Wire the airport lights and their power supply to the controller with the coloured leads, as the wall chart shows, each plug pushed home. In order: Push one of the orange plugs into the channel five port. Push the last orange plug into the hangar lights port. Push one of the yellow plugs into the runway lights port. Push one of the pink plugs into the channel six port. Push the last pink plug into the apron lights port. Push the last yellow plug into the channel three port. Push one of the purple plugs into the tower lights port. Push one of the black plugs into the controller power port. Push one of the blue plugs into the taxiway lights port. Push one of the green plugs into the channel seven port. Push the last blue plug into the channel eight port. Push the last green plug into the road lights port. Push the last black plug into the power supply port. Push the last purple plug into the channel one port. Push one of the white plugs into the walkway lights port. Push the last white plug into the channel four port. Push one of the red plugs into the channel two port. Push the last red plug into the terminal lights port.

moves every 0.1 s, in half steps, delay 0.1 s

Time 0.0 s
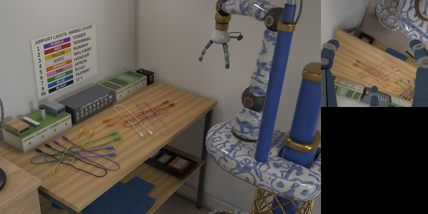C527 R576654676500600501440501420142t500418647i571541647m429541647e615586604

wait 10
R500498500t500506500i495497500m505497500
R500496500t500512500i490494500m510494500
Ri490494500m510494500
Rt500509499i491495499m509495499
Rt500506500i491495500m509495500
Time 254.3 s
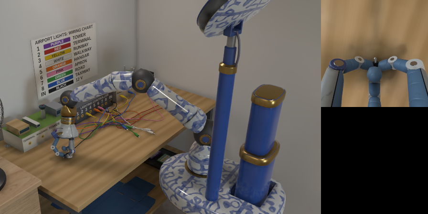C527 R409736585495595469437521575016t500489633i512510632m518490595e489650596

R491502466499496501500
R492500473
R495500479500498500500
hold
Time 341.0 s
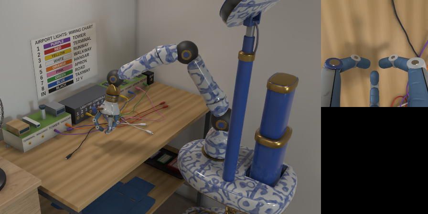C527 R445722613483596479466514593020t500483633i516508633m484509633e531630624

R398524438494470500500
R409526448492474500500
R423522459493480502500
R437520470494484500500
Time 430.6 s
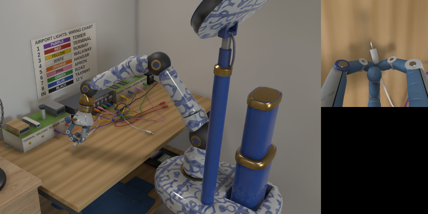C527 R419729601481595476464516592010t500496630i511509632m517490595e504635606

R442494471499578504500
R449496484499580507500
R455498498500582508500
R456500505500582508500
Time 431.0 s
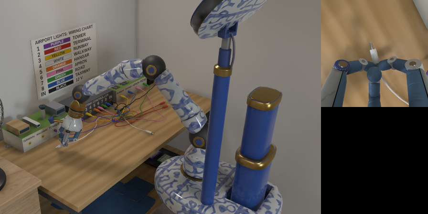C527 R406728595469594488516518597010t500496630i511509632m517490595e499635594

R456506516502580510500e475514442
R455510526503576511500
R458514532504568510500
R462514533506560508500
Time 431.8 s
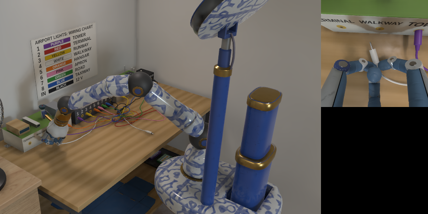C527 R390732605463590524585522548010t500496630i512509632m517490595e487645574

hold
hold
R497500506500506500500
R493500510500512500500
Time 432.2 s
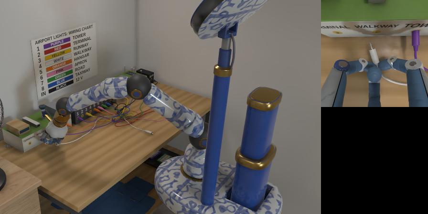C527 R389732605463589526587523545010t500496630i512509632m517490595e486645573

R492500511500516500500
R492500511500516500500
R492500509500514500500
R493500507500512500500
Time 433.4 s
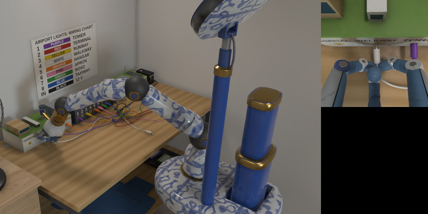C527 R385731609459587528584525548010t500497630i511510632m517490595e484647574

Ri499495499
R497500503500500500500t500503497i500495499
R497500503500498500500
R496500504500490500500
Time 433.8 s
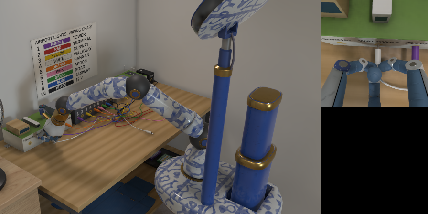C527 R385731608457587526582525551010t500497630i510511631m517490595e485647575

R493500507500482500500
R490500507500478500500
R490500507500480500500
R487500507499488501500
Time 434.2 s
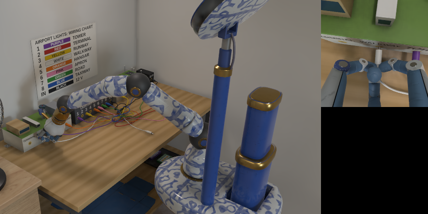C527 R384731609455587522577525559010t500497630i509512630m517490595e485646579

R486500509
R486502509
R485502510i502496501
R483500512
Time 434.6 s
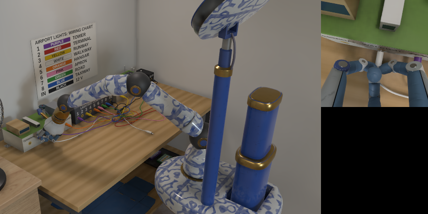C527 R383732609454587519574525563010t500496630i507513629m517490595e485647581

R487500510t500502499
R489500511i503495502
Rt500501499
R493500507i502497501
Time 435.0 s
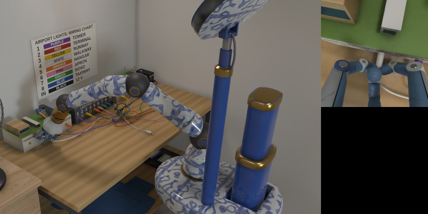C527 R381731610454587519574525563010t500497629i506514628m517490595e484648582

R497500506
R503500503
R507500501500502500500
R507500498500504500500
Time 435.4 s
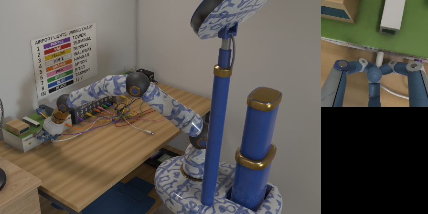C527 R382731610454586520574525563010t500496630i507514628m517490595e485647582

R508498497
hold
hold
hold
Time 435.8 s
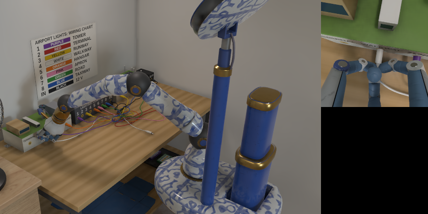C527 R383731610454586520575525562010t500496630i509512630m517490595e485646581

Rt500492503i499496503m494504516
R504496499t500484504i504498504m473516535
R518480493500496497500t500482504i506498504m473516532
R537460488497490494500t500491501i508498502m478512520
R569452492496470487500t500499499i506497500m484509509
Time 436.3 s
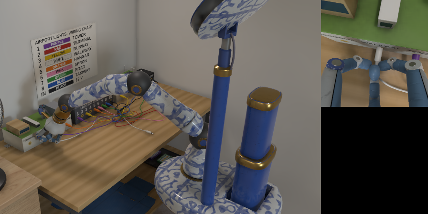C527 R384730609454587520574525562006t500483634i512510633m501500623e487644580

R596454498494450480500t500503499i502499499m491505505
R616460507495432476500i499500499
R622468515498422473500
R621478528501412476500
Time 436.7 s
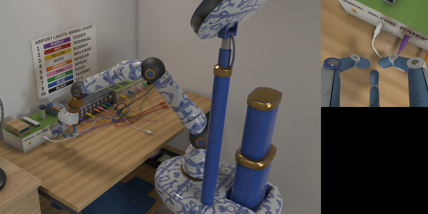C527 R403721608461592505554519582019t500482633i516508633m486508632e501632589

R615488539501408482500
R610496550500404489500
R604500556500404494500e545494557
R600502558500404497500
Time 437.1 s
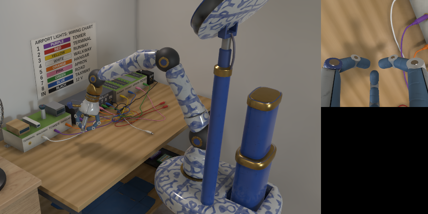C527 R427718615476596487496512599019t500482633i515509633m485508632e514627600

R599504559500404497500
R597504558500404497500
R597504558500404497500
R599506556500404497500
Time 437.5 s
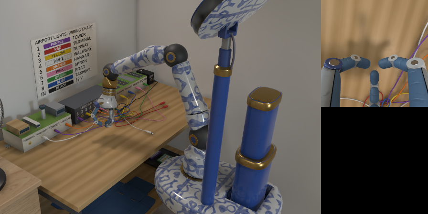C527 R448719626490597476434512574019t500482633i515509633m485508632e522626609

R600512555500404497500
R599520553499406496500
R597526552498408493500
R588532547498418490500
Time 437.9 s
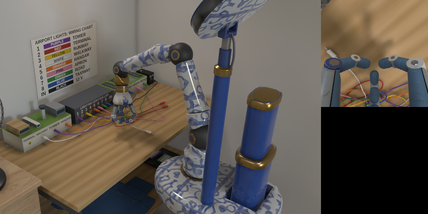C527 R469721637508597476402512517019t500482633i515509633m485508632e527627614

R578532540498428490500
R564528531498442490500
R549522525500456492500
R527514512503476494500
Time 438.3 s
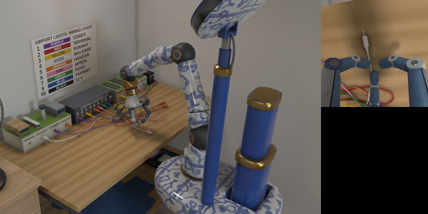C527 R486727646525595483408518466019t500482633i515509633m485508632e530628617

Re504502504
R501500501501498499500
hold
Rm508496502
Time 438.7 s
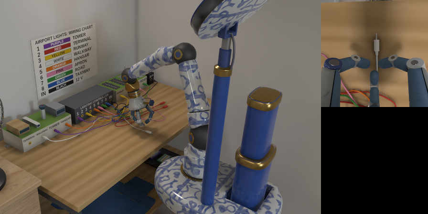C527 R490729648529595487412520456019t500482633i515509633m485508632e531628618

Rm509495499
Rm513493490
Rm513493489
Rm512493488
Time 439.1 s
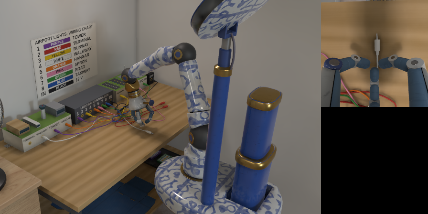C527 R490729648529595487413521456013t500482633i515509633m493504631e530628618

Rm510494488
Rm510494487
Rm509495486
Rm508495486
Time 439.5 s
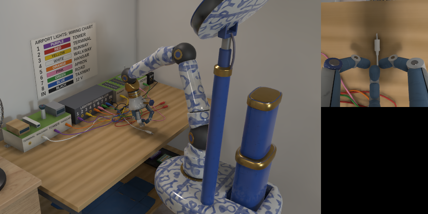C527 R490729648529595487413521456012t500482633i515509633m507496616e530628618

Rm507496486
Rm506496487
hold
hold
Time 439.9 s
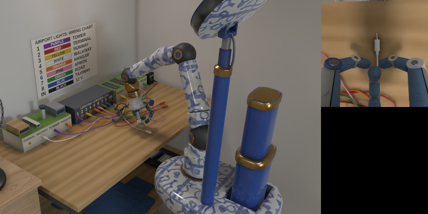C527 R490729648529595487413521456019t500482633i515509633m515491600e530628618

R506508494500498500500
R511516488
R514522486500496500500
R511524488
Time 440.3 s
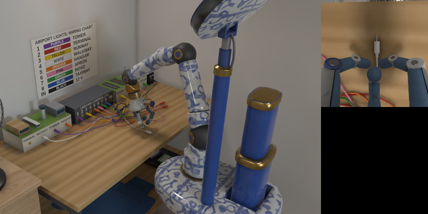C527 R491731647529595487413521455021t500482633i515509633m518489595e531628618

R507522493
R503520497
hold
R500504500
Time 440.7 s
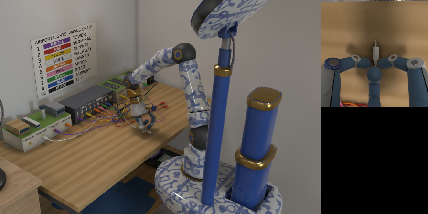C527 R492736645529595488414521454021t500482633i515509633m518489595e530628618

hold
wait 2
R500502500
R500504500
R500504500
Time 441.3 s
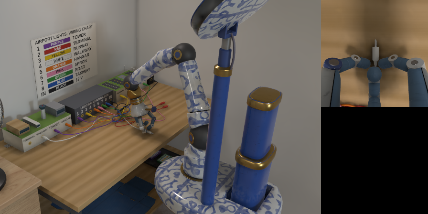C527 R492736645529595488414521454021t500482633i515509633m518489595e530629619

R500504500
hold
R501502501
R501502501
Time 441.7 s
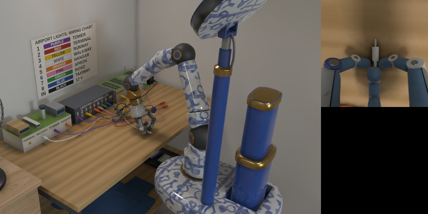C527 R492737645529595488414521454021t500482633i515509633m518489595e530629619

R500504500
R500504500
R500504500
R500500500
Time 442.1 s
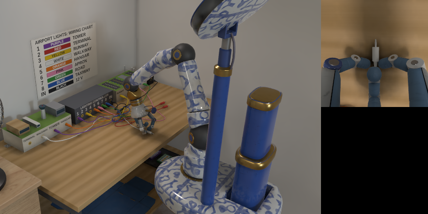C527 R492738645529595488414521454021t500482633i515508632m518489595e530629619

R500498500
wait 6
R500498500
hold
hold
hold
Rt500502502i498499501
Ri496498498
Rt500505499
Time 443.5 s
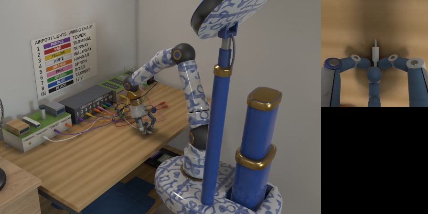C527 R492738645529595488414521454021t500483633i515508633m518489595e530629619

Rt500506497i496498497
Rt500506497i496498498
Rt500506497
Rt500506497i497498499
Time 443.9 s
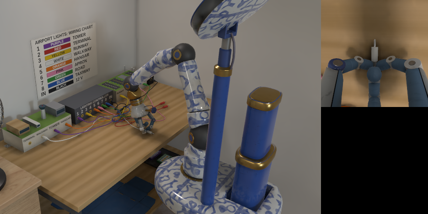C527 R492738645529595488414521454014t500489632i511506631m518489595e530629619

Rt500506497i497497498
Rt500506497
Rt500506497
hold
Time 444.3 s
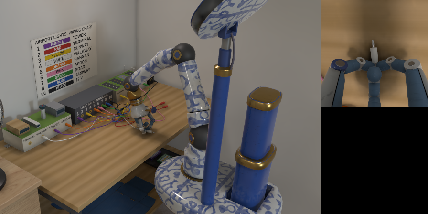C527 R492738645529595488414521454011t500492631i510507631m518489595e530629619

hold
R496490493497514503500t500504497
R491482486496530504500
R481476476494548506500
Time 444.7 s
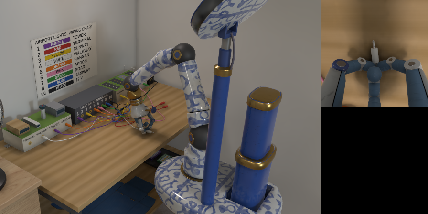C527 R492737645528595486412520457010t500494631i510508631m518489595e530629619

R470476468493562504500
R457480458494574503500
R445484453497582503500
R438486454499584501500
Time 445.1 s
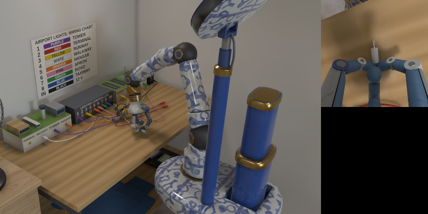C527 R486732638516595474401516496010t500494631i510508631m518489595e531627616

R437488464500586500500
R437488478499586499500
R438486490499586501500
R438484504499586501500
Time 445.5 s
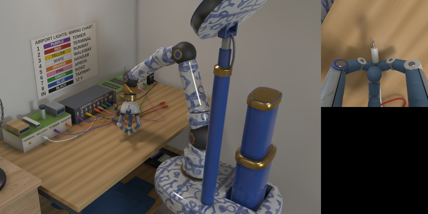C527 R473730630499595470417516554010t500494631i510508631m518489595e530625612

R438484512499586501500
R440484519499586501500
R444484524500586500500
R450484532500586503500
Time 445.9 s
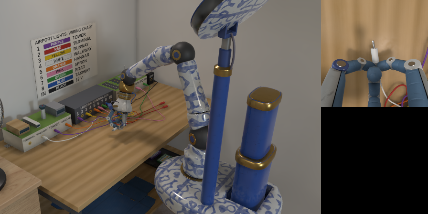C527 R459727633481595475463516592010t500494631i510508631m518489595e528624608

R454486542500584503500
R461486552500584506500
R467488557500586506500
R470490563502586507500
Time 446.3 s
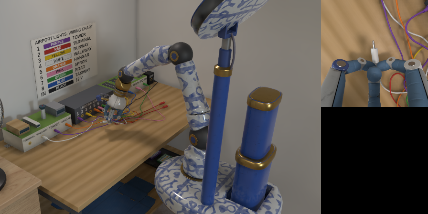C527 R449724641469594490522517596010t500494631i510508631m518489595e526624605

R466492567502584507500
R459502574503580508500
R456512577506572511500
R459528569507554510500
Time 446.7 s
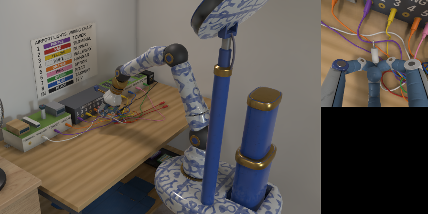C527 R442722656464593511572520567010t500494631i510508631m518489595e520625604

R464538554509536508500
R475544534507518507500
R488540519504508504500
R494526509503502503500
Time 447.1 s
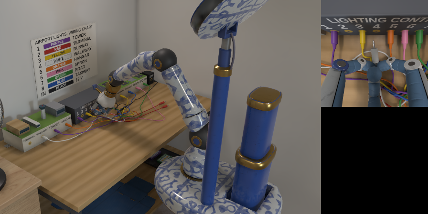C527 R434729667464590525586523545010t500494631i510508631m518489595e510631606

hold
hold
hold
R497498503496502493500e493508507
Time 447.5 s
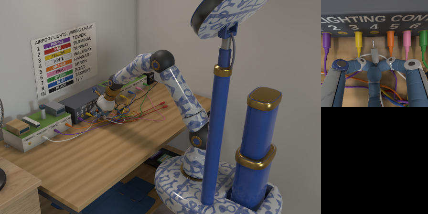C527 R434732669463589526586523545010t500494631i510508631m518489595e508633607

R493496504490502485500
R492496509487502479500
R490498507486502480500
R492498506488502483500
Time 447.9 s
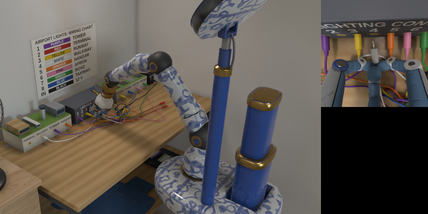C527 R433732669471593521589518542010t500494631i510508631m518489595e505636609

R493498504490502487500
R493498504494502492500
R492500506499500499500
R493498504506496508500
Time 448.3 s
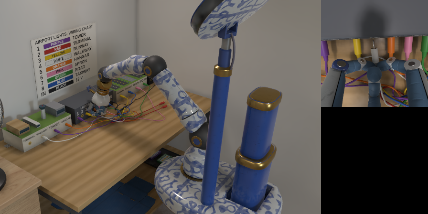C527 R432732670481597514591512540010t500494631i510508631m518489595e501641611

R496500501512494517500
R497500500516492521500
R496500499515492522500
R494500500515492522500
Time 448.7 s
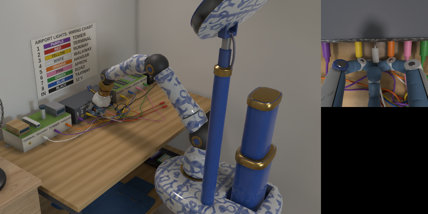C527 R430732671471594520588518544010t500494631i509508631m518489595e504638610

R497500503513492521500
R497500500509494514500
R499498501
hold
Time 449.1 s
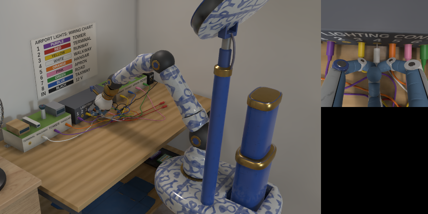C527 R429731671458587526583525551010t500494630i509509631m518489595e509634610

hold
hold
hold
R494500503501490499500i499496499
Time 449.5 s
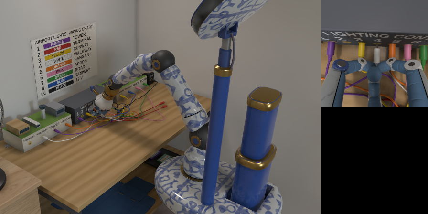C527 R429731671457586526582525551010t500494630i509509631m518489595e509634610

R492502506503480497500
R490502507503478497500
R489500509503482500500
R487502507500488500500i501495500
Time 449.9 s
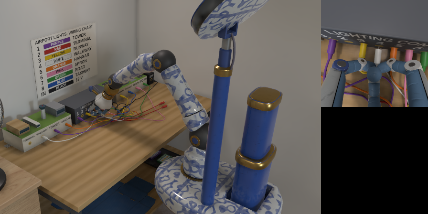C527 R428731672456587523577523559010t500494630i508510630m518489595e510635613

R487504507i501497501
R485506507
R485506510
R483506512
